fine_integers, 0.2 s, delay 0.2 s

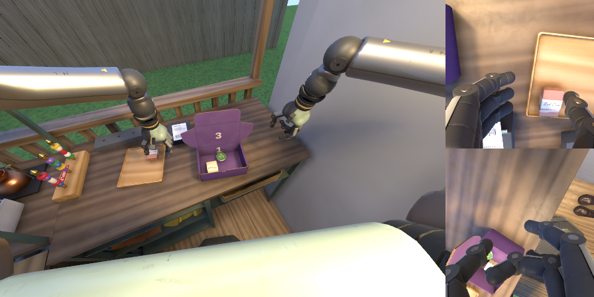R 524 -307 203, 14 11 -98, -75 -63 -18, 6, tips 0 -45 145, 23 15 147, 0 -21 98, -23 14 147. L 545 203 126, -5 2 -100, -5 100 2, 66, tips 0 69 145, 23 -15 147, 0 -15 147, -23 -15 146. Base. Head -7 53. Camera 129 -10 656, 59 -7 -80, -12 -99 0
52447,-30728,20288,-26973,12604,-1145,607,0,-4525,14493,2303,1514,14700,0,-2148,9764,-2303,1436,14678,54533,20329,12640,795,-30940,-316,6632,0,6895,14470,2303,-1508,14668,0,-1507,14657,-2303,-1507,14643,0,0,0,-1251,9250

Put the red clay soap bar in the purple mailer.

52402,-30677,20325,-26973,12600,-1144,604,0,-4571,14493,2303,1492,14696,0,-2169,9773,-2303,1378,14724,61035,26418,12185,698,-30598,-336,6611,0,6906,14527,2303,-1481,14603,0,-1480,14593,-2303,-1464,14581,0,10,5,-1273,9273
